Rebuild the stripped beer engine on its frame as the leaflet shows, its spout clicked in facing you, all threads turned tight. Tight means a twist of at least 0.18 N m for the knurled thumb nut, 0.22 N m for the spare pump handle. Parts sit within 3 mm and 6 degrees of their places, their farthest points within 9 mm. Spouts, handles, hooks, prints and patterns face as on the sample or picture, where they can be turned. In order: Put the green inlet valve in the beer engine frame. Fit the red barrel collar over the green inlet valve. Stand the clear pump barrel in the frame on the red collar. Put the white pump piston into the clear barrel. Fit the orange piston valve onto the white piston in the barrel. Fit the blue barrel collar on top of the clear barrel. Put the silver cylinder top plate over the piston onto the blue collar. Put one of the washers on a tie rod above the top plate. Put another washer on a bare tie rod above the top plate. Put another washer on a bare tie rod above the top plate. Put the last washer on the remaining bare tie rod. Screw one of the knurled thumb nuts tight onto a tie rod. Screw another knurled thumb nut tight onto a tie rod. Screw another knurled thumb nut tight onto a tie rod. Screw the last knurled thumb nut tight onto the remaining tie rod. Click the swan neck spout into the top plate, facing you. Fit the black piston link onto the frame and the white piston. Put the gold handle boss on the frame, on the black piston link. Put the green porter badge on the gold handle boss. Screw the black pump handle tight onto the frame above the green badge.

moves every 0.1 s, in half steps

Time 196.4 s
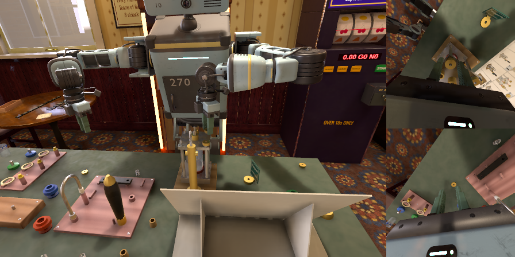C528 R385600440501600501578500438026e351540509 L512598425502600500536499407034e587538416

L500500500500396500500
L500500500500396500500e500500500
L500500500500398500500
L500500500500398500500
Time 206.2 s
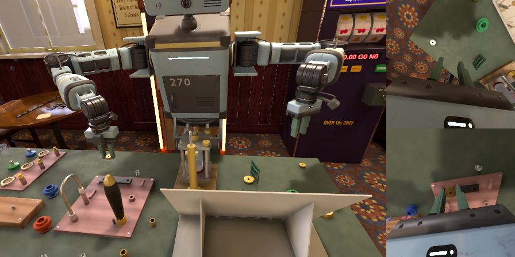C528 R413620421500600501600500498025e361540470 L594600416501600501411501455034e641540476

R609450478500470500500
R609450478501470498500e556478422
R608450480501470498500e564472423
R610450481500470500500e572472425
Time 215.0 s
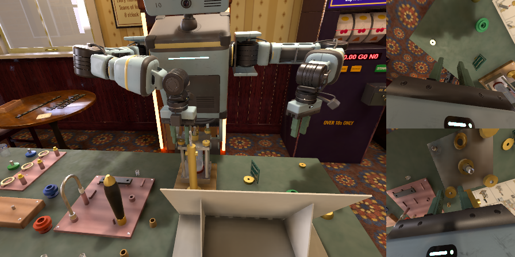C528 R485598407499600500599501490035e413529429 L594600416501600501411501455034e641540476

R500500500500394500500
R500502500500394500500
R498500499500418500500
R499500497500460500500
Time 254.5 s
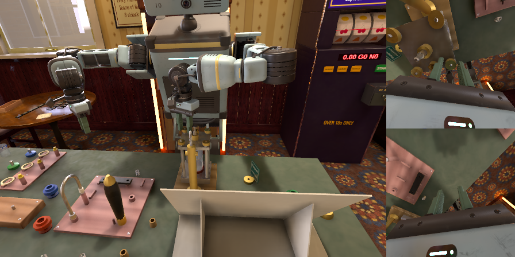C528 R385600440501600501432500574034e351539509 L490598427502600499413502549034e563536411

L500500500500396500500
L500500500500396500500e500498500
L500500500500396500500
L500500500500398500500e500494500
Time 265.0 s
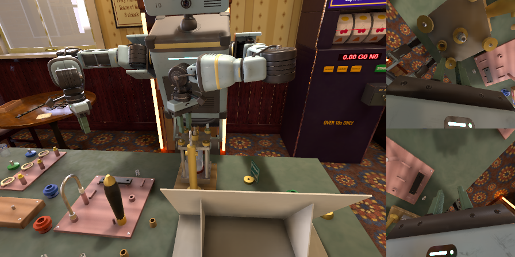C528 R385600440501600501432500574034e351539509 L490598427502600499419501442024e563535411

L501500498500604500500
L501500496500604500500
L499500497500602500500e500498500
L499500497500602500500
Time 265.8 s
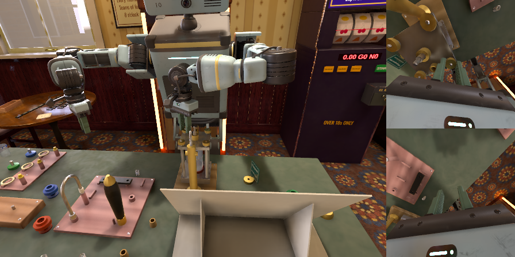C528 R385600441501600501432500574034e351539509 L490599427502600500430502572024e564537411

hold
hold
L499498497500526500500e498492499
L499498497500548500500
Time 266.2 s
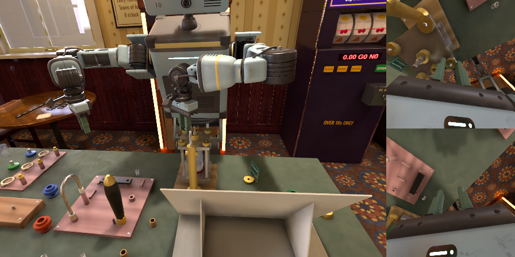C528 R385600440501600501432500574034e351539509 L490599427502600500437501578025e563536411

L501498498498536499500
L502500501498514499500
hold
hold
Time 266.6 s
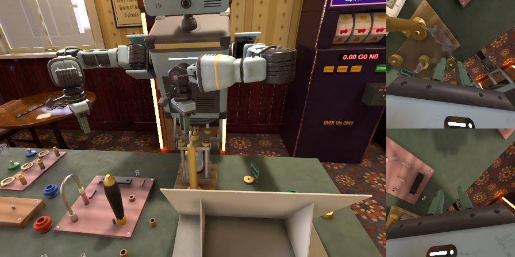C528 R385600440501600501432500574034e351539509 L489598427501600499450502587025e563536411

L503500499500536500500
L503500499500566500500
L503500499501548498500
L503500499501518498500
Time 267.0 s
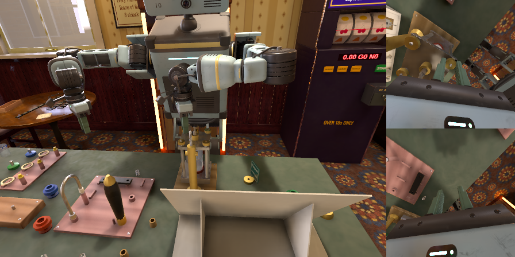C528 R385600441501600501432500574034e351539509 L490598427502600500479501598023e563537411

L501500498
hold
R501500498500500500497 L501500498500500500511
R502500488500498500500
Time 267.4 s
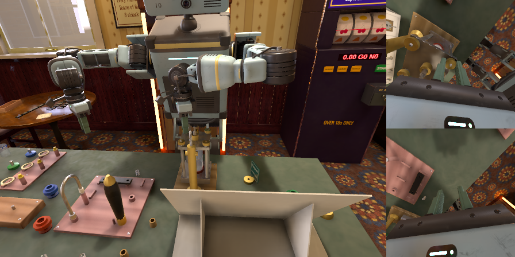C528 R385600440501600501432500574033e351539509 L490598427502600500481501598030e563537411

R505500474500492500500 L500498500
R507498454500486500500 L500490500
R511498432500478500500 L503476499
R517498408498472499500 L508458494500496500500e509470503
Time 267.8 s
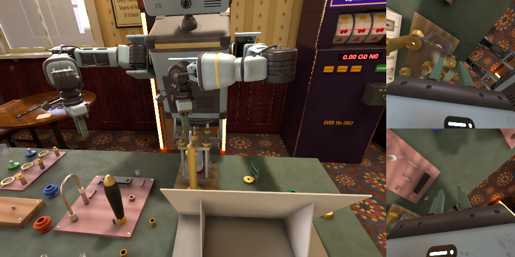C528 R386600431501600501425500566031e352534498 L490596427502600500481501598034e564535411

R520498393498466499500 L517444489500490500500
R521498383500464500500 L532446479500482500500
R522500381500462500500e546474389 L550458471500474500500
R520498380497462501500e556478392 L572480461500462500500
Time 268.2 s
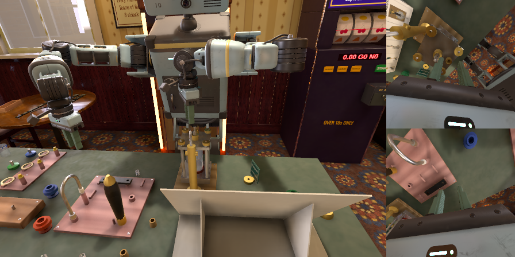C528 R390600406501600501410501544031e360528474 L497585423502600500468501595034e572529413

R519496382497462501500e559494402 L591498457500452500500
R520498384500464500500e567506404 L602512457500446500500
R517500388500466500500 L607520460500444500500
R515498401497470501500 L611522466500442500500
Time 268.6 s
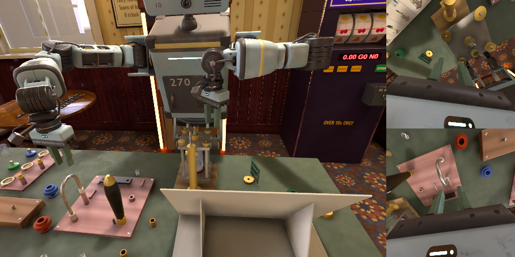C528 R394599380501600501402501518031e375528452 L519586414501600500434501575034e595531419

R512498422497476501500 L612520471500442500500e601508558
R505498447500482500500 L613520479500442500500
R502498469500490500500 L615520484500442500500
R500502487 L617524491501442498500
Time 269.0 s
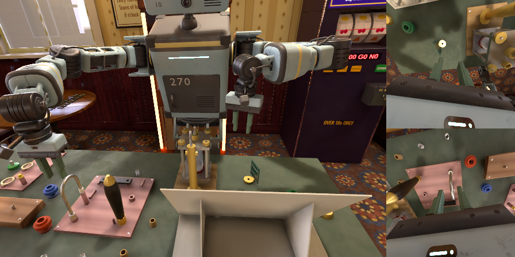C528 R396598367501600500400501504031e386531442 L544591409500600500408500539034e616534434

R499500496497498501500 L615520497501442498500
L614520505500442500500
L616520512500442500500
L615520516501444498500
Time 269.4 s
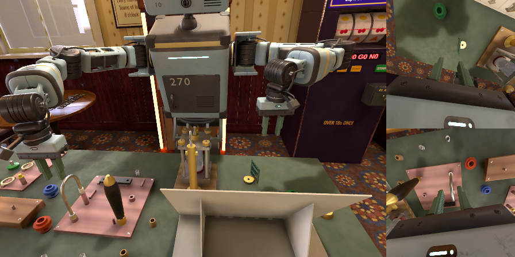C528 R396598366500600499400500503031e386531442 L569596410500600501400500495034e632538454

L607520520501448498500
L590518520501456498500
L571512520500466500500
L548508514500476500500
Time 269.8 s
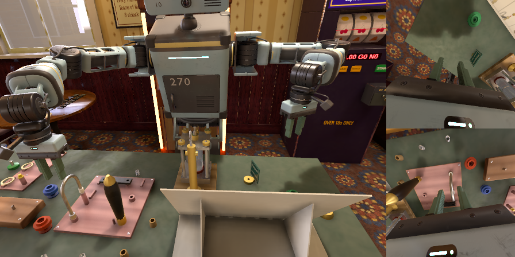C528 R396598366500600499400500503031e386531442 L590600415500600501408500461034e640540472

L529504508501486498500
R500500500 L514502503501494498500
hold
hold
hold
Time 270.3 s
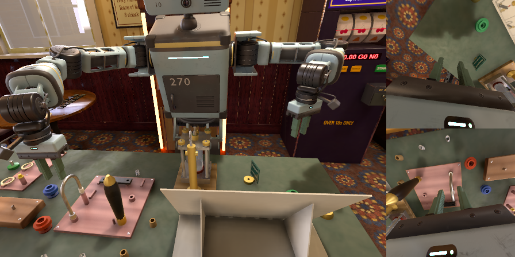C528 R396598367500600499400500503031e386531442 L594600416500600501411501455034e641540476

R499510502500508500500
R499522502501516498500
R497542501503516499500
R499556502502512501500
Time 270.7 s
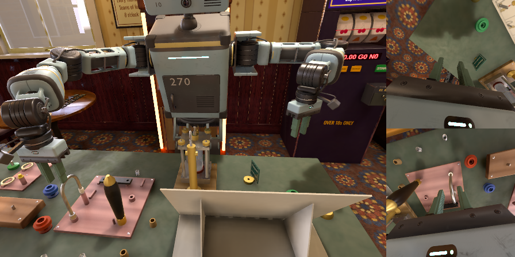C528 R396603367501600500401501512031e386534442 L594600416500600501410501455034e641540476

R499568502500508500500
R500572500
R500564500
R500550500
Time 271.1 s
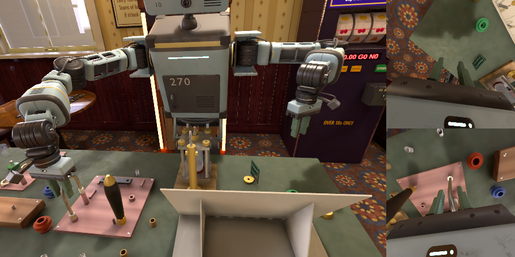C528 R396617367501600500401501515031e388542440 L594600416500600501410501455034e641540476

R500534500
R500522500
R500510500
hold
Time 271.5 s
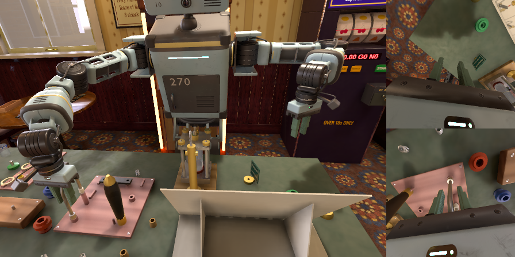C528 R396623367501600500401501515031e389545440 L594600416500600501410501456034e641540476

hold
R500500500500500500469
hold
hold
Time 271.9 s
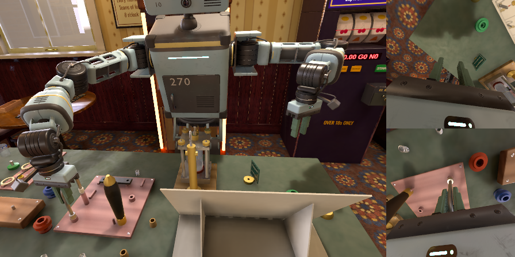C528 R396623367501600500401501515013e389545440 L594600416500600501410501455034e641540476

hold
hold
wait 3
R500488500
R500474500
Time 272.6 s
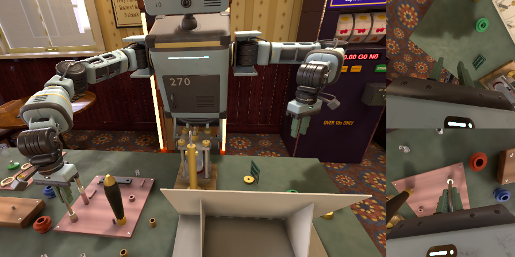C528 R396622367501600500401501515009e389544440 L594600416500600501410501456034e641540476

R504450501
R511434506
R526430515
R548438527
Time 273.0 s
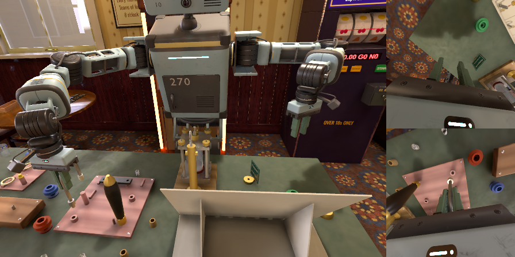C528 R400608369501600500401501515009e385537442 L594600416500600501410501455034e641540476

R571446541e485448514
R588452551500498500500
R597456556
R599454557
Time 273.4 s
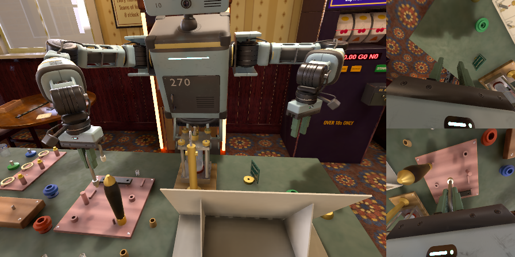C528 R419598381500600500401500514009e382526446 L594600416500600501410501455034e641540476

R599456557
R599456557
R599458557500498500500
R601456558e534460488
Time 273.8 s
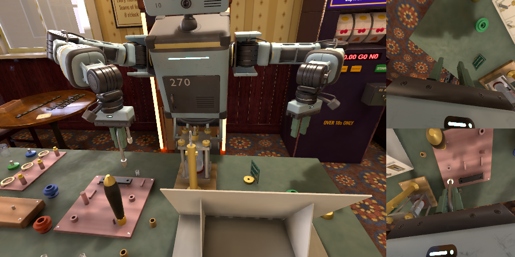C528 R441589393500600499401500514009e385519445 L594600416500600501410501455034e641540476

R599456557
R599456557
R598458559
R598456559502498501500
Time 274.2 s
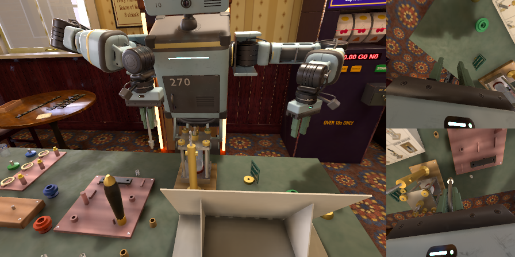C528 R463579406499600500401499514009e395510442 L594600416500600501410501455034e641540476

R597456556e565462484
R599458557e567458489
R597458556
R593460557
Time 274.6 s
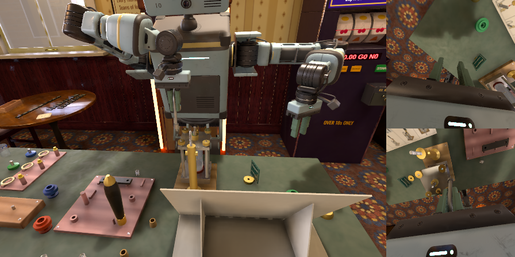C528 R484570419498600500401498513009e410502439 L594600416500600501410501456034e641540476

R581470549501498498500
R567488540
R549512529
R533532520
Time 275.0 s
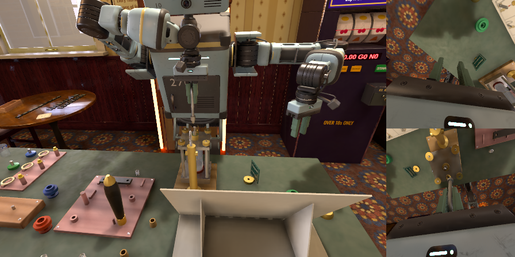C528 R497569426499600500401499512009e423499438 L594600416500600501410501456034e641540476

R518536510
R505528504
R500514500
R500504500
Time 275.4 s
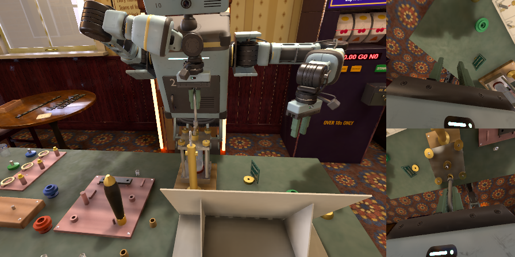C528 R499575428499600500401499512009e425501436 L594600416500600501410501456034e641540476

R500500500
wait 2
R501504498
R501510498
R501516498
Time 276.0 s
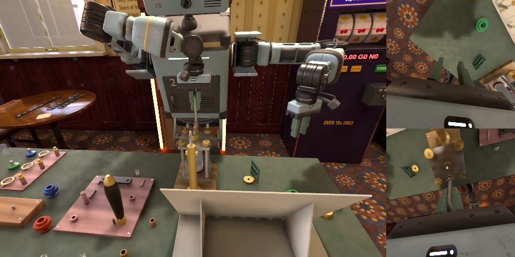C528 R499576427499600500401499512009e425502436 L594600416500600501410501455034e641540476

R500518500
R500516500
R500512500
hold
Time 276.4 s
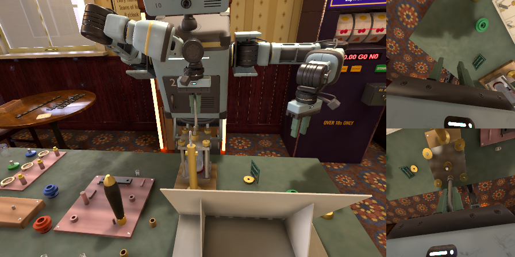C528 R499579427499600500401499512009e426503435 L594600416500600501410501455034e641540476

hold
hold
R500504500
R500512500
R500516500
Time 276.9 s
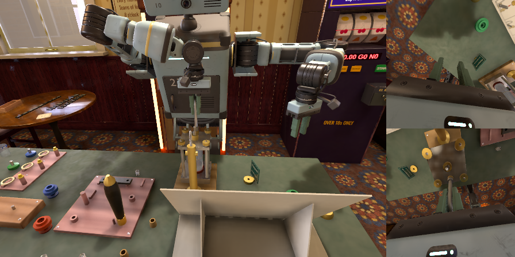C528 R499580427499600500401499512009e426504435 L594600416500600501410501455034e641540476

R500520500
R500526500
R500532500
hold
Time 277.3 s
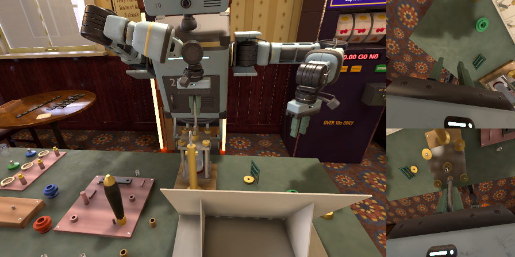C528 R499581427499600499401499512010e426504435 L593600416500600501410501456034e641540476

R502530501
hold
R502524501502502501500
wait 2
R502516501
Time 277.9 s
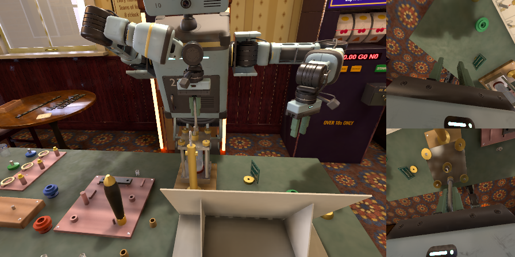C528 R499581427499600499401499512009e426504434 L593600416500600501410501456034e641540476

R502510501
R502504501e504496501
R502498501e503492503
R502496501
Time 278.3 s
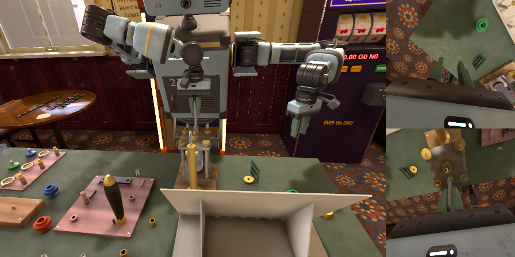C528 R499581427499600499401499512009e426503435 L594600416500600501410501455034e641540476

hold
hold
R502498501
R502500501502500501523
hold
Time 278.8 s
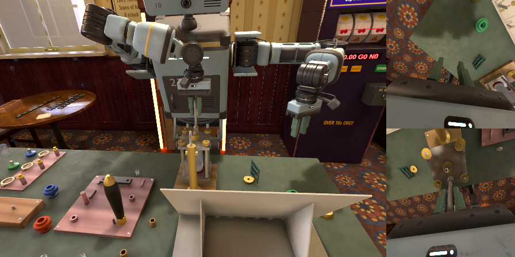C528 R499581427499600500401499512023e426503435 L594600416500600501410501455034e641540476

hold
hold
R498500499
R500490500
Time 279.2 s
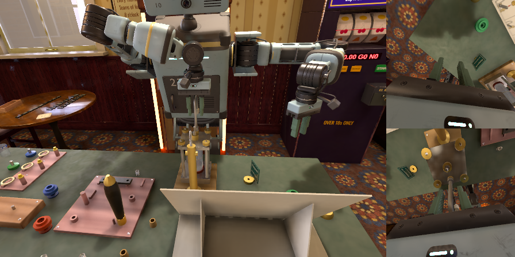C528 R499581427499600500401499512032e426503435 L594600416500600501410501455034e641540476

R500476500
R500454500
R498434499
R496420499500502500500
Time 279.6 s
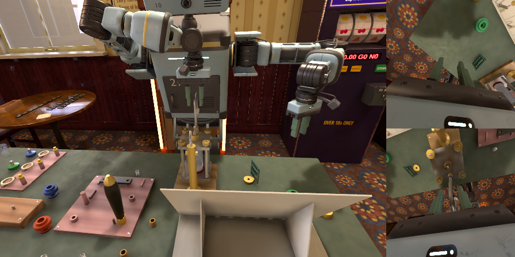C528 R499569427499600500401499512032e425499437 L594600416500600501410501456034e641540476

R494418498500504500512
R484438497500508500500
R471466492500516500500
R455498489500524500500
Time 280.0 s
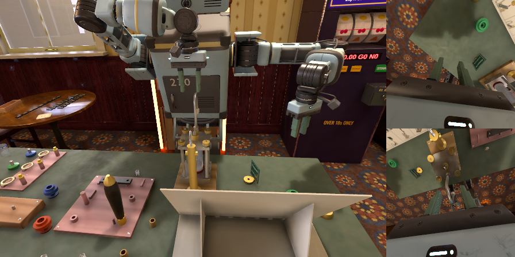C528 R494558426499600500402499522044e420494441 L594600416500600501410501456034e641540476

R441526486502532501500
R429554484500538500500
R422572482500542500500e440518509
R417580482500544500500e444520510
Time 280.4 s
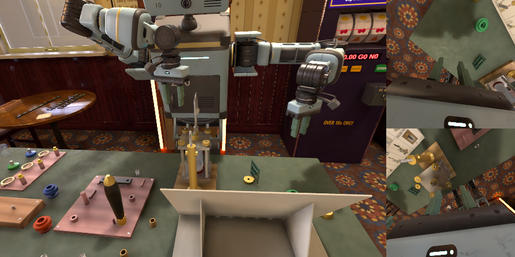C528 R480568423500600500411500546044e408497443 L594600416500600501410501456034e641540476

R417582482500546500500
R417584482500546500500
R417582482500546500500
R417582482500546500500
